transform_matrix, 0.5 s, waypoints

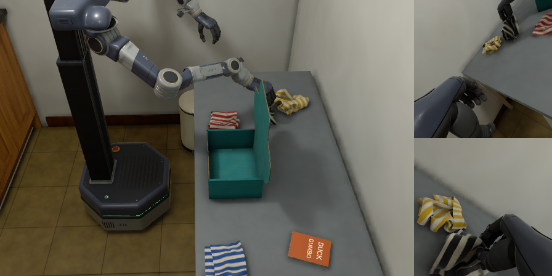R 726 -186 897, 23 -3 -97, 96 -13 24, 0, tips 15 43 122, 21 58 125, 5 58 124, -13 54 122, -28 56 109. L 489 251 942, 12 -7 -99, -86 49 -14, 43, tips 15 -18 124, 21 -76 125, 4 -76 125, -12 -76 122, -27 -78 109. Base. Camera 448 -1612 2044, 1 72 -69, 100 -2 0
right matrix: 0.136 0.963 0.234 0.726 0.991 -0.133 -0.029 -0.186 0.003 0.236 -0.972 0.897; gripper: 0.000; thumb: 0.015 0.043 0.122; index: 0.021 0.058 0.125; middle: 0.005 0.058 0.124; ring: -0.013 0.054 0.122; little: -0.028 0.056 0.109
left matrix: -0.492 -0.863 0.117 0.489 -0.871 0.487 -0.068 0.251 0.001 -0.135 -0.991 0.942; gripper: 0.043; thumb: 0.015 -0.018 0.124; index: 0.021 -0.076 0.125; middle: 0.004 -0.076 0.125; ring: -0.012 -0.076 0.122; little: -0.027 -0.078 0.109
base: 0.000 0.000 0.000

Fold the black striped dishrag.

right matrix: 0.135 0.935 0.327 0.701 0.991 -0.129 -0.041 -0.183 0.004 0.330 -0.944 0.868; thumb: 0.016 0.049 0.120; index: 0.020 0.052 0.123; middle: 0.004 0.056 0.123
left matrix: -0.492 -0.863 0.117 0.488 -0.871 0.487 -0.068 0.251 0.001 -0.135 -0.991 0.942; thumb: 0.015 -0.018 0.125
